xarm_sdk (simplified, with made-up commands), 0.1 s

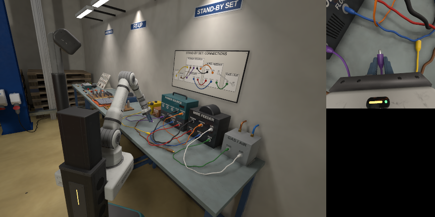R 604 -87 66, -5 -47 -88, -99 10 1, 18. Base. Camera -637 -457 616, 93 19 -31, 23 -97 7
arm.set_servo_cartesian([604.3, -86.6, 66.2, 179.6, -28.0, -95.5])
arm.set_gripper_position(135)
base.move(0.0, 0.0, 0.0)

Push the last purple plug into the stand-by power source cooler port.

arm.set_servo_cartesian([607.1, -100.3, 98.4, 179.5, -28.7, -86.2])
arm.set_gripper_position(0)
